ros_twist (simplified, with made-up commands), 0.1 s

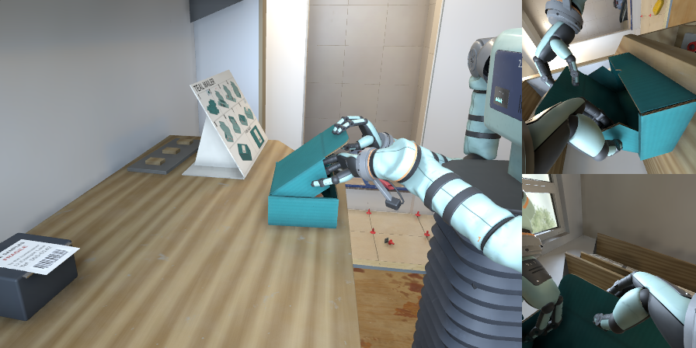R 440 4 177, 87 47 -17, 19 0 98, 19, tips 13 22 104, 18 55 106, 4 54 105. L 494 98 108, 86 -2 -50, -11 97 -22, 9, tips 11 -24 103, 17 -43 104, 4 -48 103. Base. Camera 525 897 416, 10 -93 -35, -99 -11 0

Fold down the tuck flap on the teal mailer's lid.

right_twist: {linear: {x: 0.000, y: 0.000, z: 0.000}, angular: {x: 0.00, y: 0.00, z: 0.00}}
right_gripper: {position: 0.013}
right_thumb: {thumb_x: 0.000, thumb_y: 0.010, thumb_z: 0.000}
right_index: {index_x: 0.000, index_y: 0.000, index_z: 0.000}
right_middle: {middle_x: 0.000, middle_y: -0.014, middle_z: 0.000}
left_twist: {linear: {x: 0.000, y: 0.000, z: 0.000}, angular: {x: 0.00, y: 0.00, z: 0.00}}
left_gripper: {position: 0.043}
left_thumb: {thumb_x: 0.005, thumb_y: 0.051, thumb_z: 0.000}
left_index: {index_x: 0.002, index_y: -0.043, index_z: 0.009}
left_middle: {middle_x: 0.000, middle_y: -0.065, middle_z: 0.002}
cmd_vel: {linear: {x: 0.000, y: 0.000}, angular: {z: 0.00}}
